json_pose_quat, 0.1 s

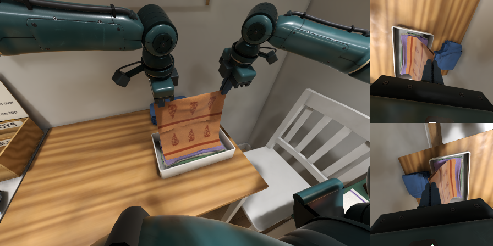R 482 -288 1056, 36 0 -93, -93 -2 -36, 2. L 478 -68 1055, 37 0 -93, 93 1 37, 2. Base. Head -18 42. Camera 109 -26 1296, 71 -23 -67, -31 -95 0
{"right": {"position": [0.482, -0.288, 1.056], "rotation": [0.131, -0.700, 0.689, -0.131], "gripper": 0.002}, "left": {"position": [0.478, -0.068, 1.055], "rotation": [0.134, 0.689, 0.699, 0.133], "gripper": 0.002}, "base": [0.000, 0.000, 0.000], "head": [-0.315, 0.732]}

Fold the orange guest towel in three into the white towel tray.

{"right": {"position": [0.477, -0.288, 1.062], "gripper": 0.000}, "left": {"position": [0.473, -0.069, 1.061], "rotation": [0.135, 0.689, 0.699, 0.134], "gripper": 0.000}}
